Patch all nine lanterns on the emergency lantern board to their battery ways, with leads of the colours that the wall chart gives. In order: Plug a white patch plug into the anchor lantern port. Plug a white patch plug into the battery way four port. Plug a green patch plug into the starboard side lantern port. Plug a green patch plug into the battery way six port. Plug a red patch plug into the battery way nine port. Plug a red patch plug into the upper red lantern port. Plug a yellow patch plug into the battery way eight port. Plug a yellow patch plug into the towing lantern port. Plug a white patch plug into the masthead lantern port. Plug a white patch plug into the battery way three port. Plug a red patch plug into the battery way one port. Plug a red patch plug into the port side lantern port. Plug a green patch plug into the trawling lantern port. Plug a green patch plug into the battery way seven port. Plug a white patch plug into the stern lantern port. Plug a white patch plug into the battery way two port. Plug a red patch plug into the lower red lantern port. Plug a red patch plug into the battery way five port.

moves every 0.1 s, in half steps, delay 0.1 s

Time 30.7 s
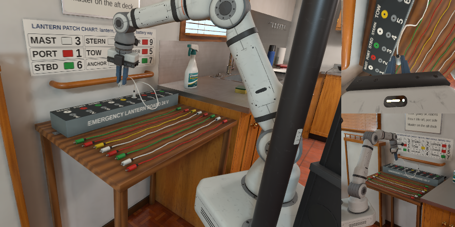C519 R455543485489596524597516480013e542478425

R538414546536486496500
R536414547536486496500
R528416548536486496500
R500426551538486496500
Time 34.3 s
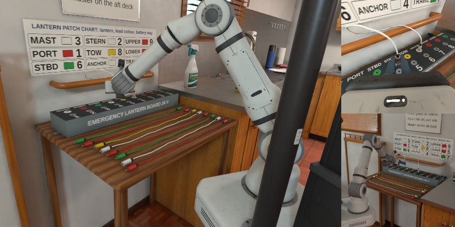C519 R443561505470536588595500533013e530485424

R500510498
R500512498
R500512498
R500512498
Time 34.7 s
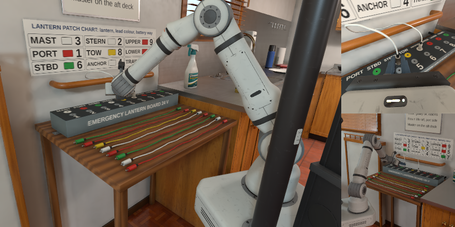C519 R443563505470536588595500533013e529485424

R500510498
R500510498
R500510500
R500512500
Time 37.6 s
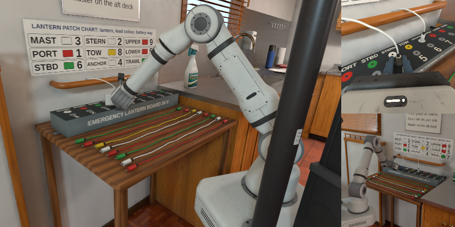C519 R443574504470535589595500532022e524490426

R506480487496500501500
R510464474492502501500
R513454467482504503500
R513454467472508505500
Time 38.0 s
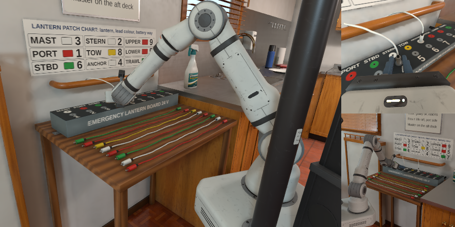C519 R444568501470539587595502531022e529485423

R513454467465512508500
R510454464463512508500
R510454464463510506500
R512454464463510506500
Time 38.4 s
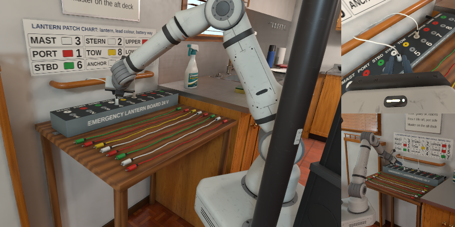C519 R446559494474558577597514522022e539478419

R510456462461512506500
R505458459461512506500
R501464455461512506500
R496468450463512508500
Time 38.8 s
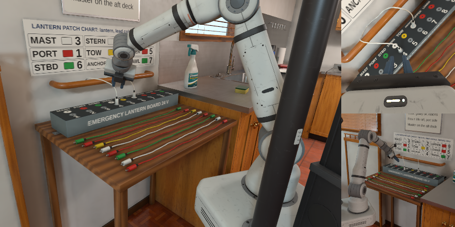C519 R448549485476576561597523509022e545475417

R489476445463512508500
R485484444461510506500
R481490444461510506500
R477496445463512506500
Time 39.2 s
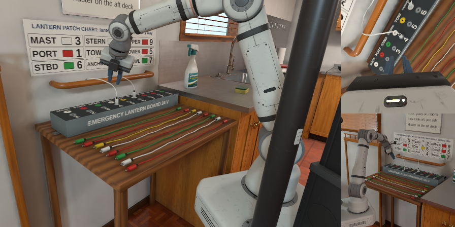C519 R446545475476587543596529496022e545475417

R474500443463512508500
R474502443461512508500
R475504445461510508500
R475508445463510506500
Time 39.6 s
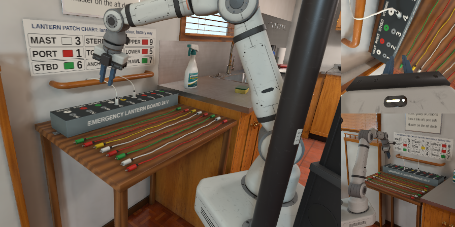C519 R440544462473595517593531478022e542477418

R475518449463512506500
R476526453463512508500
R482538462461510508500
R485548472461510508500
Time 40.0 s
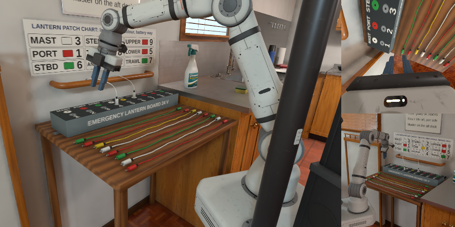C519 R436547453469595497589528464022e539478420

R489554482463512508500
R494558487463512506500
R494558491463510506500
R495558495461510508500
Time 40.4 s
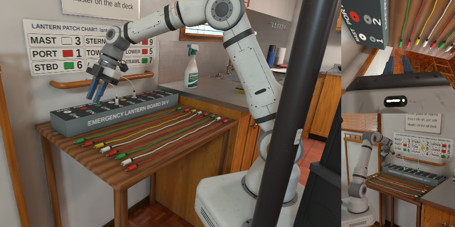C519 R433558448463589474584521451022e536481424

R497558494461512508500
R497558494463512508500
R495558495465510508500
R495558497465510508500
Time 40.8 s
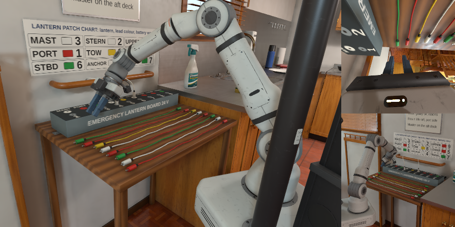C519 R432572447454575452578509439022e530488433

R497558496474508504500
R499552496484504503500
R499532494492502501500
R500512498
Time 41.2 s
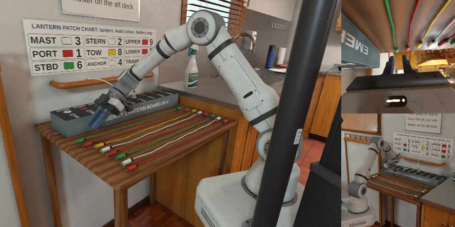C519 R432583446450565443575501434022e526492438

hold
hold
R484502488
R470506477502500500500
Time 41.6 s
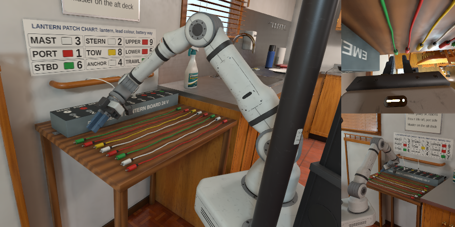C519 R431584446449564442575500434022e525493439

R463516470
R465522473
R474528480
R483528485
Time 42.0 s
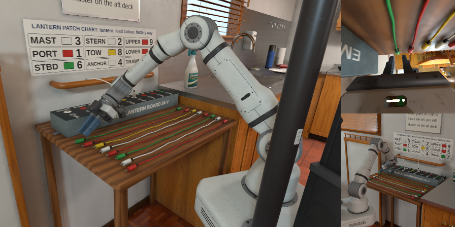C519 R425587441450565443575500434022e521496437

R492526491
R497520496
R500510498
hold
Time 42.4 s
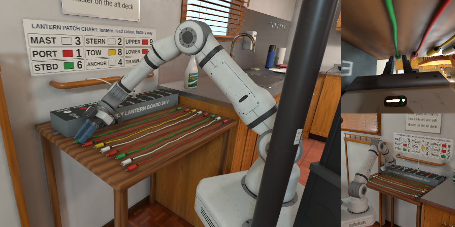C519 R422593438449565443575500434022e518499437

hold
R500504500500500500484
hold
hold
hold
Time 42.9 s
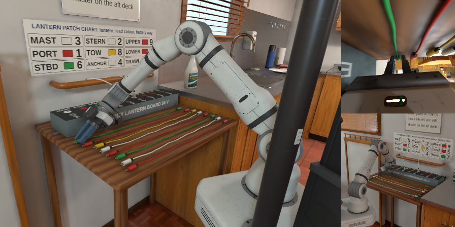C519 R422593438449564443575500434014e518499437

hold
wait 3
R498480500502500500500
R498456500506498499500
R502432498516492497500
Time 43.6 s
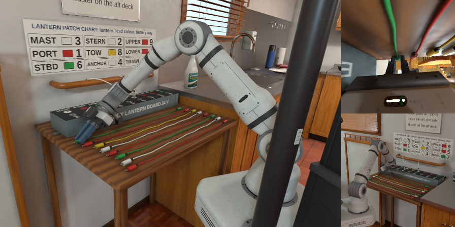C519 R422592438449564443575501434013e518499437

R502422500524486496500
R500418500530482497500
R500416500534480496500
R502416500536480496500
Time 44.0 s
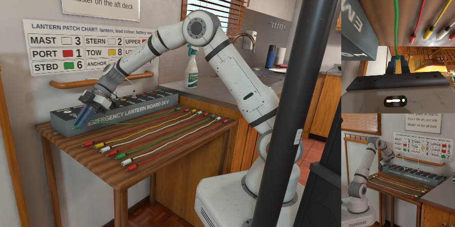C519 R422574438456575451582510443013e525490429

R500416500534480496500
R500416500534480494500
R500416502534480494500
R501416504534480496500
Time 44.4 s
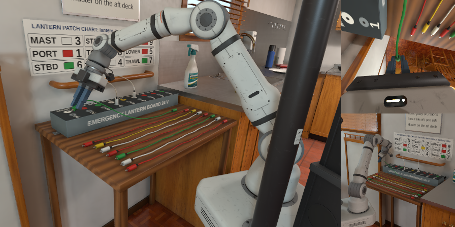C519 R422556438465587466589520460013e528486424

R500418510534480496500
R501424528534480496500
R501436544534480496500
R501458565534482496500
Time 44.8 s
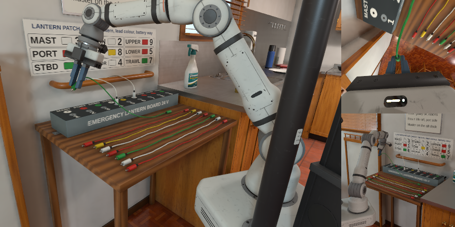C519 R423541441471594481594525477013e528485421

R500476577534482496500
R502490585534480496500
R502496587534480496500
R502498585534480496500
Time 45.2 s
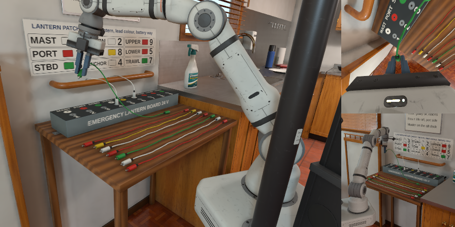C519 R423535456474597501597526496013e525488423

R502500585534482496500
R502500585534482496500
R502500585536480496500
R502504585536480496500
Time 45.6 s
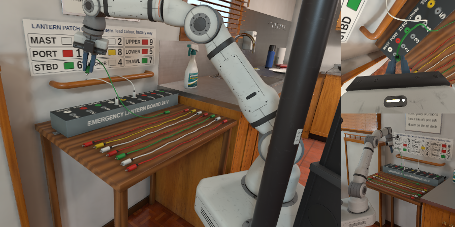C519 R423535477476594523596521518013e523490427

R501512583534480496500
R502530573534480496500
R502548562534482496500
R501566540534482498500
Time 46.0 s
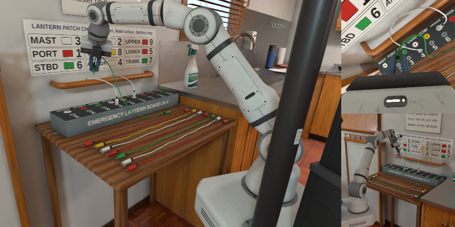C519 R424539493473587542593511536013e524490429

R499578520534482498500
R501588506524486498500
R500590500514492498500
R500582500506496499500
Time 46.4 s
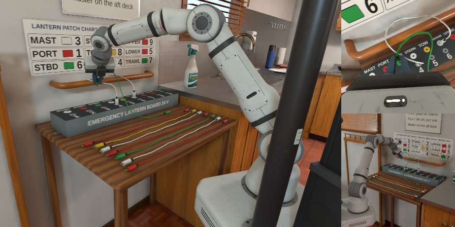C519 R424556498470577556588501547013e524490428

R500564498
R502534498
hold
hold
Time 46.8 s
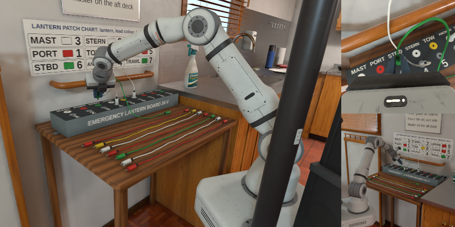C519 R424567498469576557588500548013e522491429

hold
hold
hold
hold
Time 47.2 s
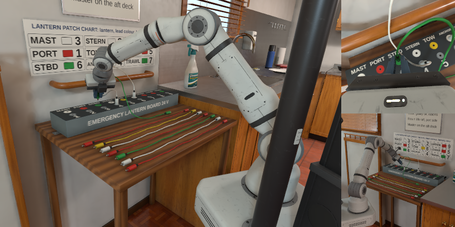C519 R424567498469576557588500548013e522491429

hold
hold
hold
R500502500
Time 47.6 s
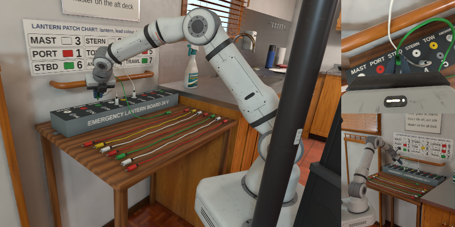C519 R424567498469576557588500548013e522491429

R500506500
R502510500
R502510500
R502510498498500500500
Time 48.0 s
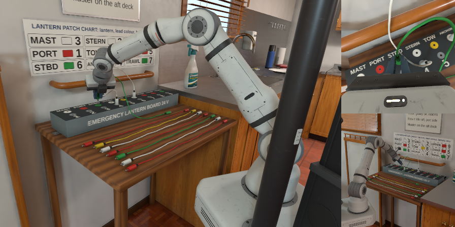C519 R424568498469576557588500548013e522492429

R500512498
R500512500
R500512500
R500510500
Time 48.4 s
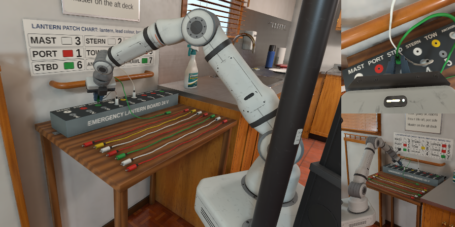C519 R424571497469577556588500548013e521492429

R500512500
R500512500
R500512500
R500512500
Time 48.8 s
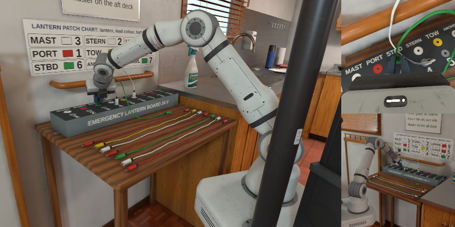C519 R424573497469577556588500548012e521493429

R502514500
R502518500
R502522500
R502524500
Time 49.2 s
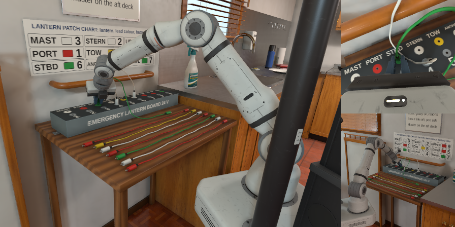C519 R424574497468576557587501549013e521493429

R502528500
R500528500
R502524500
hold
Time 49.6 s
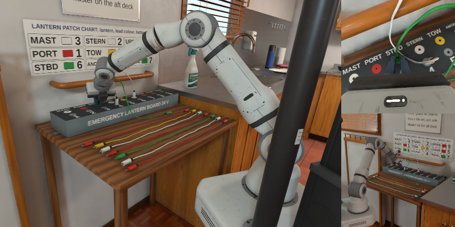C519 R424575497468575557587501548013e520493430

hold
hold
R502512500
R502502500497500496510
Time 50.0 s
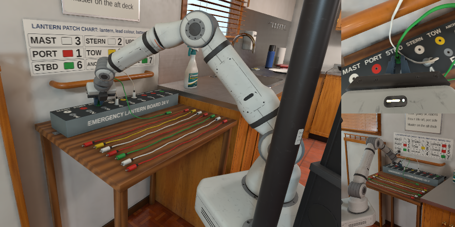C519 R424575497467575557587501548013e520493429

R502500500
hold
hold
R502496498
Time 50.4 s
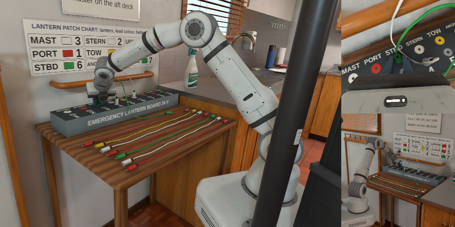C519 R424575497469576556587500549023e521493429

R506480487
R512460474500500498500
R518444465498492488500
R522440464496482478500
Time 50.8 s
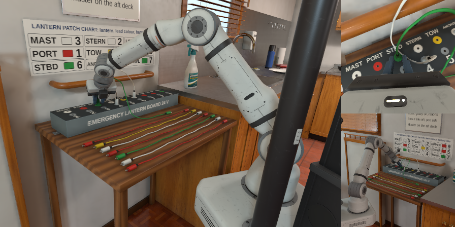C519 R426570494469577556587499549023e524489426

R522440464495478472500
R522440462495476470500
R524440464495476468500
R529440467495476468500
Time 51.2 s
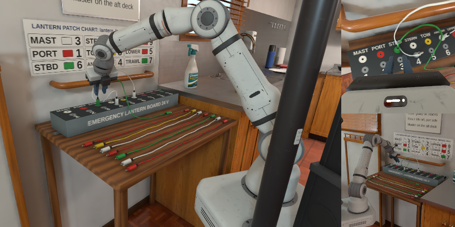C519 R430559487475583550578486561023e528486424

R537444478495476470500
R547452488495476470500
R558466509497476470500
R563478524497476470500
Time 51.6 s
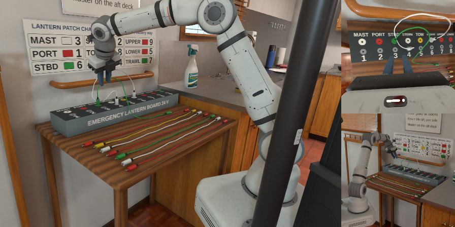C519 R437547482486589544561473574023e532483422

R564490534495478468500
R565494540495478468500
R564500542497476470500
R564500542497476470500
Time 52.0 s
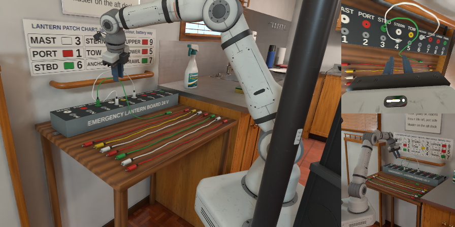C519 R451544488499592540541464584023e535482425

R564500542495476470500
R561500541495476468500
R561500541497476470500
R561500541497478470500
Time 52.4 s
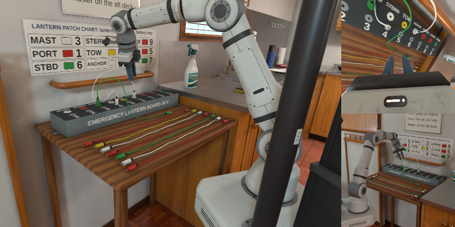C519 R466544498513592538513461591023e538481429

R564498542497478470500
R562500543495476470500
R562502543495476470500
R561506541497476468500
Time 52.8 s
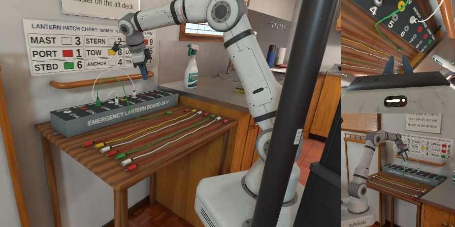C519 R477544506524589538492462592023e540481431

R559514539497476468500
R555526538497476470500
R544544531497476470500
R532558523497476470500
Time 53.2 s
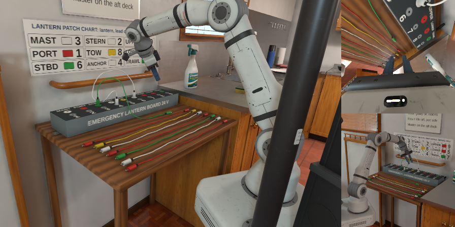C519 R491548515538582542465471589023e541482435

R518566513497476470500
R514570510495476470500
R507572507495476470500
R505572505497476470500
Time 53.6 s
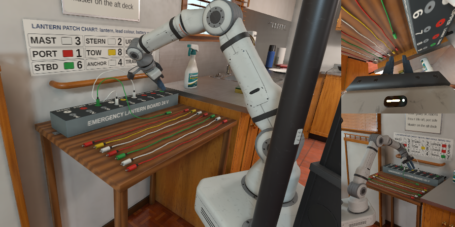C519 R495563518547574547445483582023e535486438

R505572503497476472500
R505570505496478474500
R505568505497486482500
R505560503498492490500
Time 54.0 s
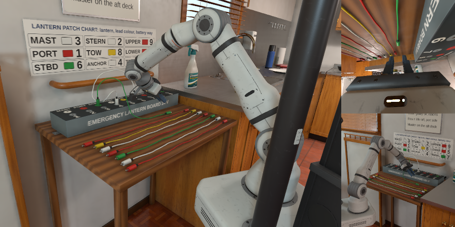C519 R496576519553566553432496573023e530491440

R502536502
R502512500
hold
hold
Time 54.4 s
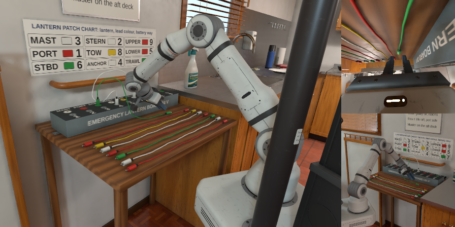C519 R497584520554564554429500570023e527494442

R512504514
R523508529
R530516536502500500500
R528522532
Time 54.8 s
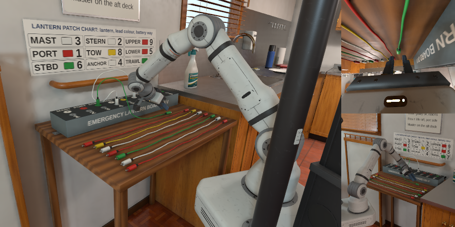C519 R501586524554564554429500570023e528494445

R520528523
R515528516
R508524509
R505518503
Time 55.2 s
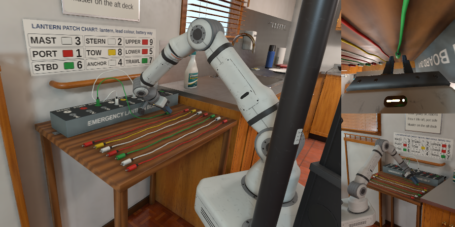C519 R504592528554564555429499570023e528497448

R502512502
R500504500
hold
R500502500500500500483
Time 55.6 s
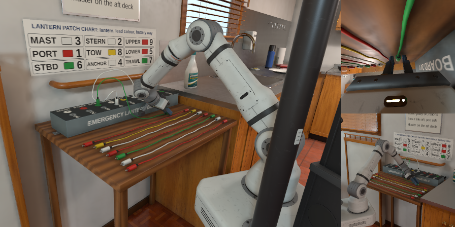C519 R504593528554564555429500570023e528497449

hold
hold
hold
hold
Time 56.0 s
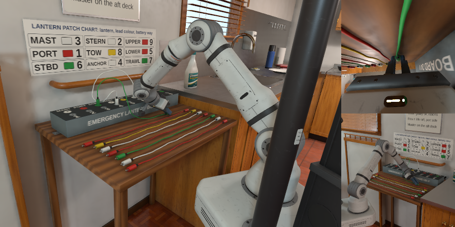C519 R504593528554564555429500570013e528497449

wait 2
R498478500
R498452498499502504500
R493424493496508513500
R488410488494514523500
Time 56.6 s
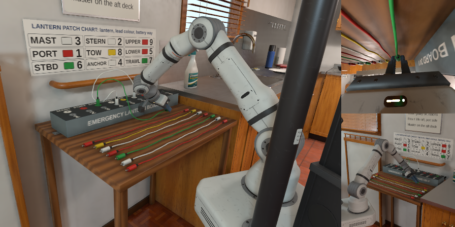C519 R503584528553566553431498572013e531493446

R481406481491516532500
R473406474491518534500
R467408469491518534500
R462412468489518534500
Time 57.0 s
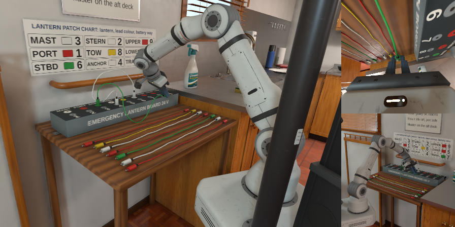C519 R498565523541580543442487580013e539485440

R462412466489518534500
R462412466491518534500
R460414464491518534500
R460414464491518534500
